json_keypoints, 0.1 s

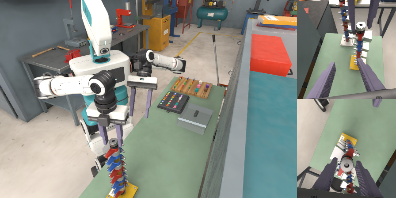R 570 -167 398, 0 0 -100, 69 73 0, 47. L 512 -17 421, 46 -45 -77, -70 -71 -1, 56. Base. Camera 1020 -304 917, -68 45 -58, 55 83 0
{"right": {"points": [569.8, -167.9, 518.0, 546.9, -191.7, 397.9, 593.0, -143.1, 398.2]}, "left": {"points": [456.6, 37.1, 512.9, 485.0, -43.9, 420.9, 538.7, 10.4, 421.3]}, "base": [0.0, 0.0, 0.000]}

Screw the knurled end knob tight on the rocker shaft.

{"right": {"points": [570.0, -167.4, 517.9, 560.8, -176.7, 397.9, 579.5, -157.1, 398.0]}, "left": {"points": [456.4, 37.3, 513.1, 484.9, -43.8, 421.1, 538.6, 10.6, 421.5]}}
